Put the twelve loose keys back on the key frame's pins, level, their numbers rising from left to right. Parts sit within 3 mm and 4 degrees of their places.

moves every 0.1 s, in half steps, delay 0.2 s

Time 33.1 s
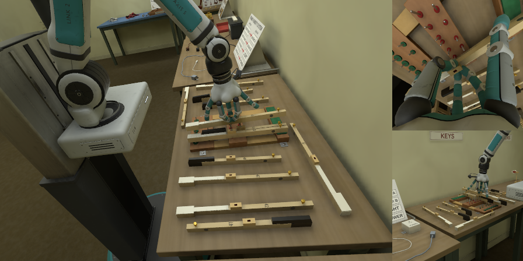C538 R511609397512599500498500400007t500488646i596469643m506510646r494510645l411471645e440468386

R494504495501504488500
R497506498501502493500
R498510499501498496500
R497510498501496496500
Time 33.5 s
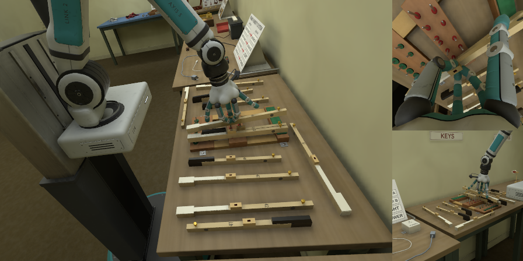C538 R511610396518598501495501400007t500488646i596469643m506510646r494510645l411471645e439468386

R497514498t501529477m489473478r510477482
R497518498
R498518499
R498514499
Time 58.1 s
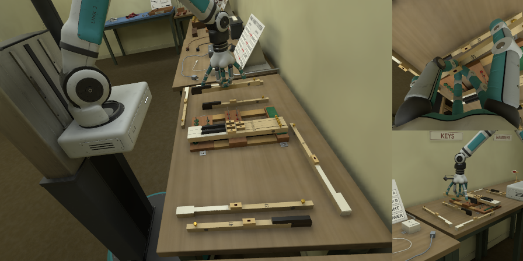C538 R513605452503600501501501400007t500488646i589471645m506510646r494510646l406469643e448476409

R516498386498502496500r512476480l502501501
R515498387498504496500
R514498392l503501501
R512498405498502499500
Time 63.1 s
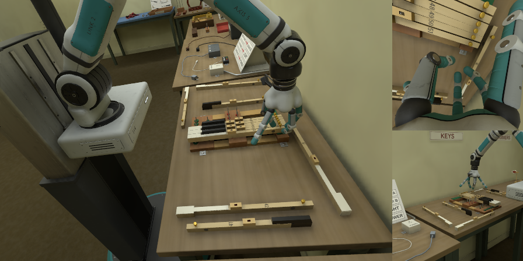C538 R550610374503600506582501443027t500479646i611464631m513517646r488517646l389464631e466484377

R559514432493440499500
R545528449493454499500
R529536467496470499500
R514536483497484498500
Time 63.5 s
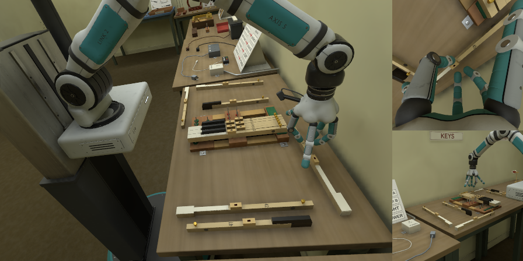C538 R564613358499600502599501488027t500479646i611464631m513517646r488517646l387463629e477496371

R503526492
R498512499498498499500
R500502500
hold
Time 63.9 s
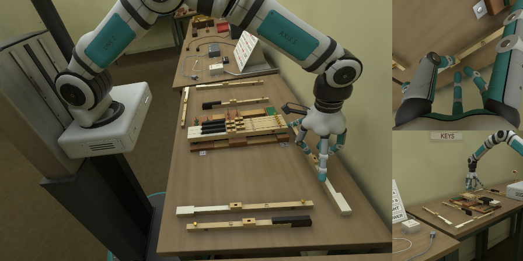C538 R567619355500600500600500499027t500479646i611464631m513517646r488517646l387463629e482503369

R497500500
hold
hold
R498506496
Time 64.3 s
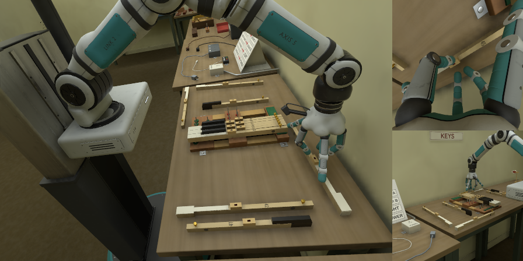C538 R567620355500600500600500499027t500479646i611464631m513517646r488517646l387463629e482503369

R497516495t500501500i501500498m499499500r500499500
R495524496t500505500m497496500r502496500
R496526499
R498520499t500505500m497496500r503496500
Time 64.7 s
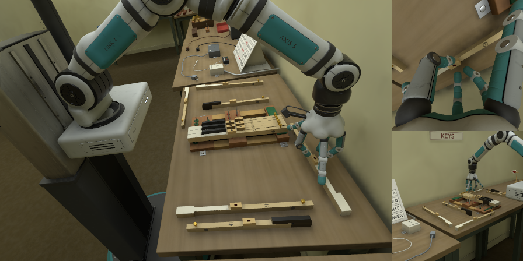C538 R567622354500600500600500499026t500479646i610464631m512517647r488517646l387463629e483504368

R500512500t500505500m497496500r503496500
R498506499t500505500m497496500r503496500
Rt500505500m497496500r503496500
Rt500501499m499499499r501499499
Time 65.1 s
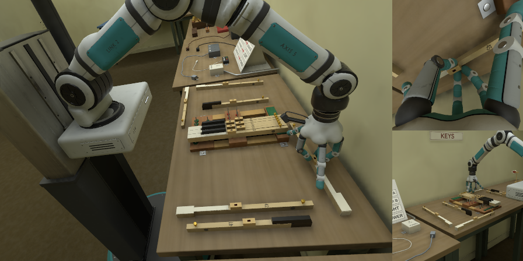C538 R567627354500600500600500499014t500486647i609465633m509512647r491512647l387463629e484506368

R497496500t500513492i503499498m493490493r506491493l502501502
R497488500t500524482i500499500m487481484r512482485l505502504
R498474499t500531475i496501503m483476478r516477479l507502506
R498452499i494502505m485477479r515478481l506502505
R498438499t500529477i494502505m486477480r514478482l506502505
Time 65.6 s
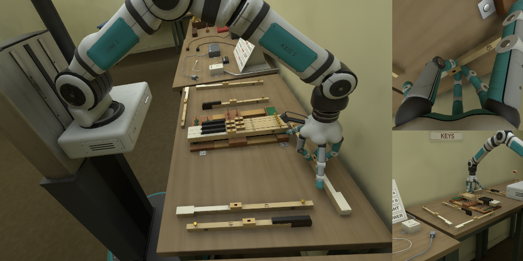C538 R567626354500600500600500499009t500488646i610464632m507510646r493510645l389464631e484506368

R498440499i494502505r513478482l506502505
R498454499l506502504
R498474499l506502504
R498488499
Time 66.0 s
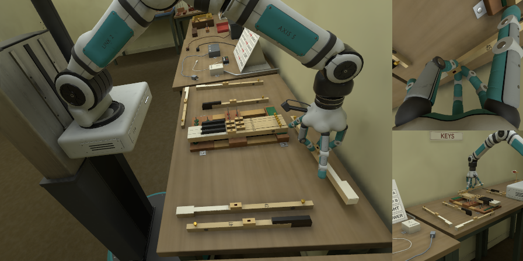C538 R567615354500600500600500499008t500489645i603466638m506510646r494510645l397466637e480500369

Rm487476480l505501503
hold
hold
hold
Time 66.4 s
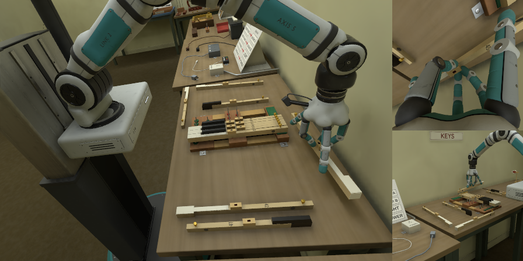C538 R567612354500600500600500499008t500489645i600467640m506510646r494510645l403468641e479499369

Rr512477482l502501501
R497500500
hold
hold
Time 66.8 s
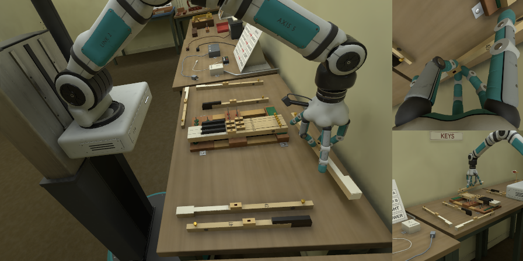C538 R567612354500600500600500499008t500489645i600467640m506510646r494510645l406469643e479499369

Rl502501501
hold
R496492502500502500500
R491484508500508500500m488475480r511477482
R473472525501520498500
R451462546503538500500
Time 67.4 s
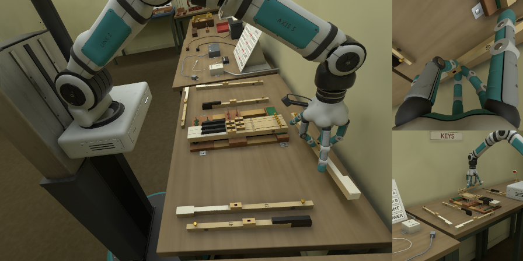C538 R567612354500600500600500499008t500489645i600467640m506510645r494510645l409470644e479499369

R431466568506554499500
R417482582506568499500
R411492590507574498500
R408496591508574496500
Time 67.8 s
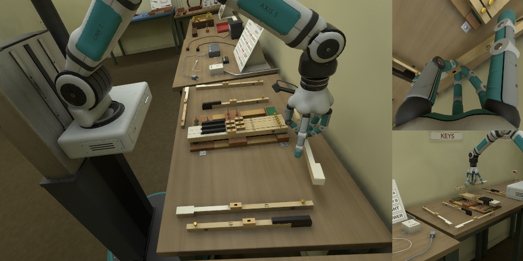C538 R558606364501600502596500473008t500489645i600467640m506510645r494510645l409470645e471489373

R408498591507576495500
R408498591505576497500
R411496587504572498500m489475480r510476483l501500500
R418496581504568498500
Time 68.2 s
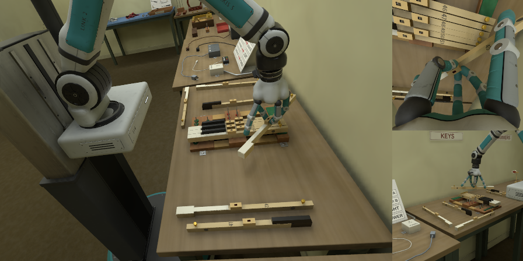C538 R539605384506600505567499426008t500489645i600467640m506510645r494510645l409470645e457477381

R425498573501562498500
R434498565500556500500l501500500
R445500553502546501500
R463504534503530500500
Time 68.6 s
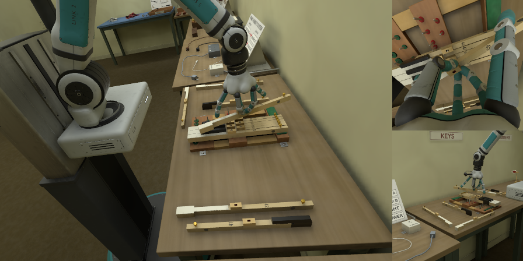C538 R521605402510599502522500403007t500488645i600467640m506510645r494510645l410471645e444470387

R479510517503516500500
R491516505
R497516500
R498510499500500500500
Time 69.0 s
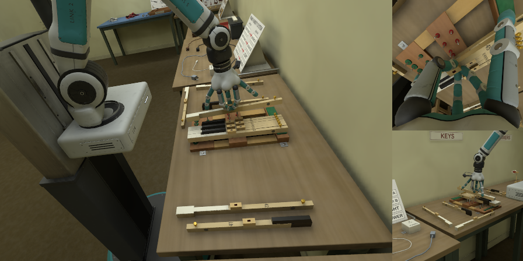C538 R513606410510599500498500400007t500488645i600467640m506510645r494510645l411471645e440469390

R498504499
Rm490474481r509476483
hold
hold
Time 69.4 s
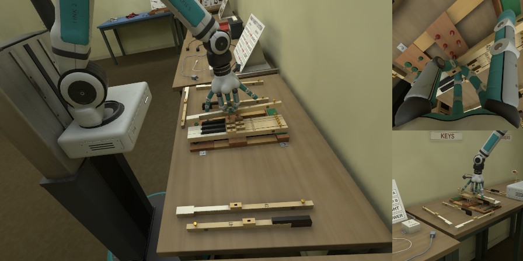C538 R512609411510599500497501400007t500488645i600467640m506510645r494510645l411471645e442470391

hold
R497500495499502494500
R495504493499504489500
R494506495501504488500
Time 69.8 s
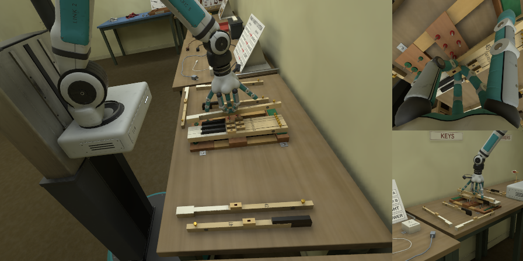C538 R512609411510599500497501400007t500488645i600467640m506510646r494510645l411471645e442470391

R495506496502502491500
R497506498499500494500
R498508499500496497500
R497514498
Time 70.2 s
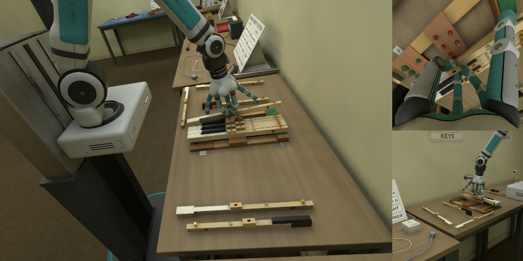C538 R512611410517599500495501400007t500488645i600467640m506510646r494510645l411471645e441469391

R497516498500498497500m491474480r508476483
R497512498
R497508498
R497504498500502500500
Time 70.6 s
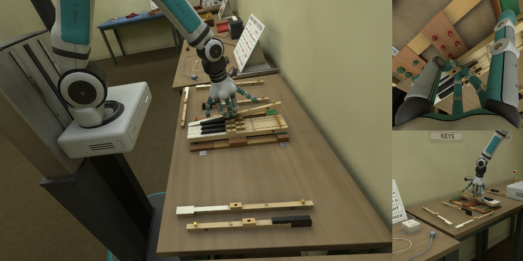C538 R512614410519598500497501400007t500488645i600467640m507510646r494510645l411471645e443470392

R497504498
hold
hold
Rt500529476r507476484
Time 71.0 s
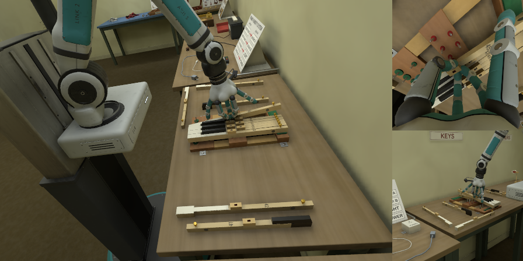C538 R512615410519598500496500400007t500488645i600467640m507510646r494510645l411471645e444470392

hold
Rt500523483m490482486r508484488
R498498499t500509495m498493496r502494497
R498496499t500499500m501500500r499500500
Rm501500500
R497496498r499500500
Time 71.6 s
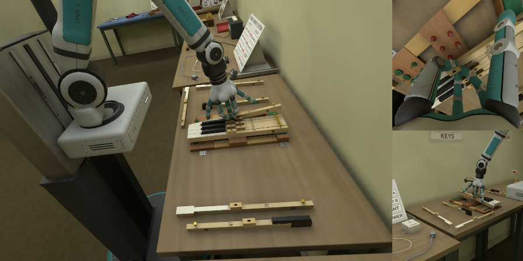C538 R512615410519598500496500400009t500487646i600467640m507511646r493510645l411471645e444471392

R497494498t500500499m500500499r499500499
R498492499t500498499m501502499r498502499
R498484499t500494500i504499497m504505500r496505500l492498496
R499476502t500494500i506498495m505506500r495506501l487496492
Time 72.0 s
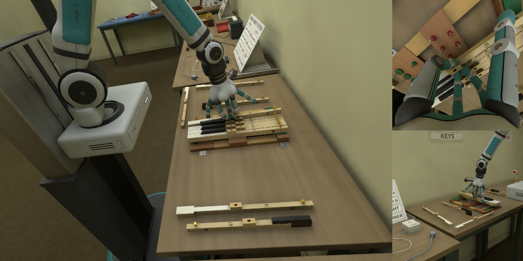C538 R512615410519598500496500400013t500485646i600467640m508512646r492512645l411471645e444470392

R500476513500500503500t500496501i509497492m503504501r497504501l487496492
R501480531l488496492
R503488564501502506500i507498494l491497494
R504494595501504506500l493498494
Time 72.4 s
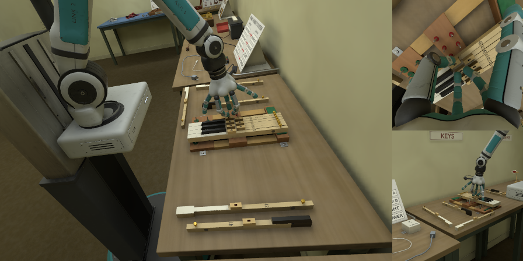C538 R512611412518598500496500400026t500479646i606465634m512517646r488517646l399467638e441469392

R506498615501504506500r500500501l494498495
R506498625502504507500
R506498627502506507500i501500499
R506498627502506507500
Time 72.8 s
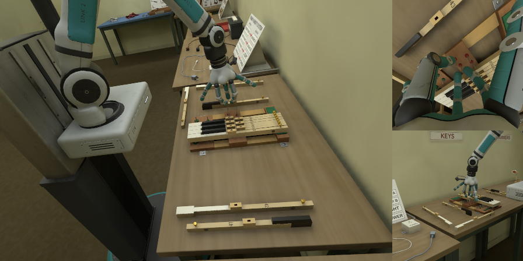C538 R513610433514599499494500400026t500479647i612464630m512517647r488517647l389464631e444472399

R506498627502504507500
R506498625502504507500
R506496625502504507500
R508496626502506507500
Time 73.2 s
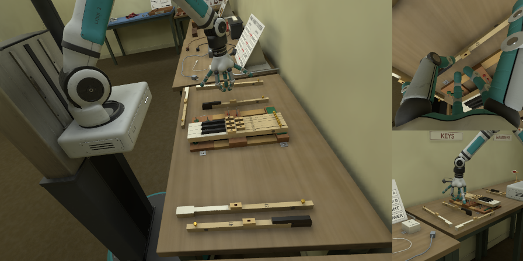C538 R515610461508600499490500401026t500479647i613464629m512517647r488517647l387463629e449479412

R506500622503506505500
R505506613503504505500
R504518592502502504500
R504532569502502504500
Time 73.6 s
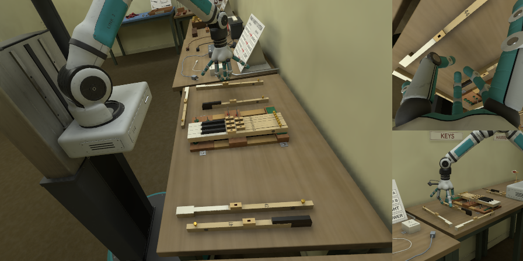C538 R516610488503600499486500401026t500479647i613464629m512517647r488517647l388463629e454490426

R502536540502502504500
R499532517
R499520504
R500508500
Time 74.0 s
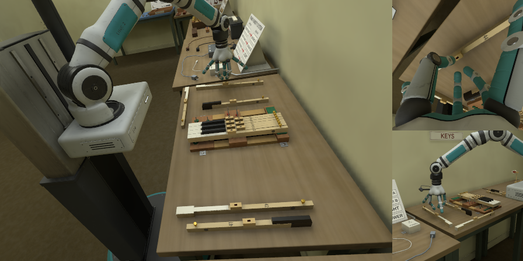C538 R517617502500600499484499401026t500479647i613464629m512517647r488517647l388463629e458502436

R498502499
hold
hold
hold
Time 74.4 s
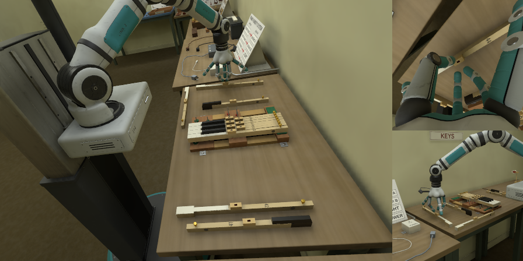C538 R517619502500600500484500401026t500479647i613464629m512517647r488517647l388463629e459504437

hold
hold
R498496496
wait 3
R501508496
R502520494t500502500m499499500r501498500
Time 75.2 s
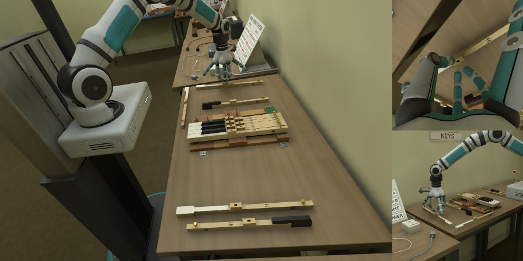C538 R517619502500600500484500401026t500479647i613464629m512517647r488517647l388463629e459503437

R502526494t500505500m497496500r503495500
R500526497t500505500
R497520498t500505500m497496500r504495500
R497512498t500505500m497496500r504495500
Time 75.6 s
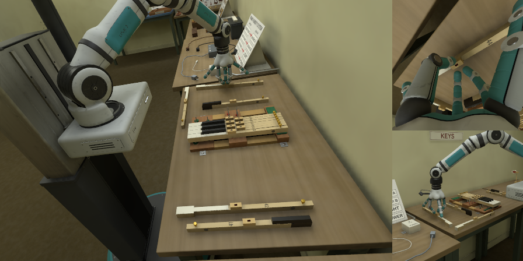C538 R518624501500600500484500401020t500482647i613464629m511515647r489514647l388463629e460506437

R498504499t500505500m497496500r504495499
Rt500500499m497495500r501499499
Rt500507496i499500501m497495497r504493496
R497496498t500520487i496501504m491487489r510485489l504501504
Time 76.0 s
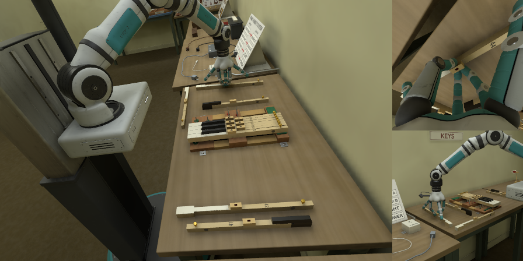C538 R518627501500600500484500401012t500485648i613464629m508512647r493511648l388463629e461507438

R497486498t500530478i494502505m486480481r516477481l506502505
R498472499t500532475i494502505m484477479r517475478l506502505
R498452499i494502505m485478480l506502505
R500438497i494502505r515475479l506502505
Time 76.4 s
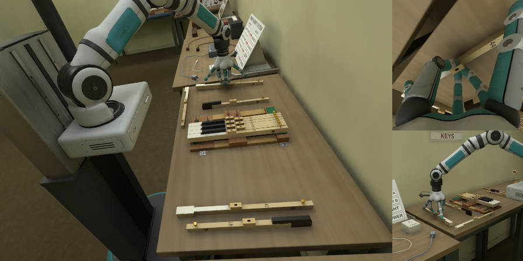C538 R518625501500600500484500401008t500487646i608465633m506510646r494510646l392465633e460507438

R500440497i494502505l506502505
R497454498i494502504l506502504
R497472498i495502503l503501502
hold
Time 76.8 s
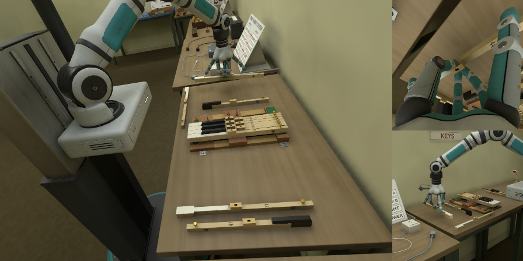C538 R518614501500600500484500401008t500487646i602467639m506510646r495510646l398467639e458501435

Ri495502503l503501502
R498498499i495502503m485477480
R498496499
R497488490
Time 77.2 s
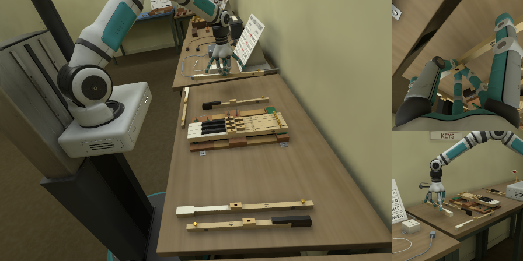C538 R518612501500600500484500401008t500487646i596469642m506510646r495510646l402468641e457500435

R496476479501498498500i497500501m486477480r514475479
R494464449
R492460420500496497500
R491472396500496497500i498501501r514474479
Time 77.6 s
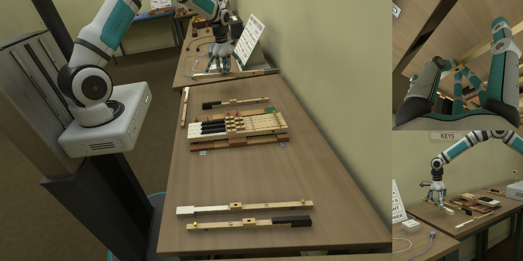C538 R518609498500600500485500401008t500487646i592470644m506510646r495510646l404469642e457498433

R488488383498496496500
R487496378498496496500
R488496376499494494500
R488498376499494494500
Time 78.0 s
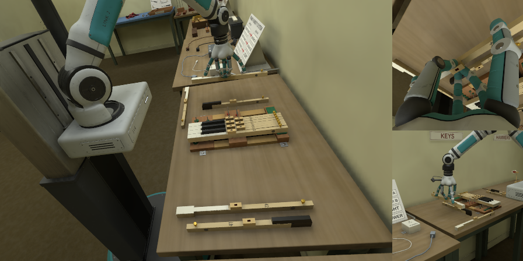C538 R516605476503600500488501401008t500487646i590471645m506510646r495510646l404469642e452485421

R485498376498496496500
R485498376497496498500
R488498376498496499500
R490498377498496499500
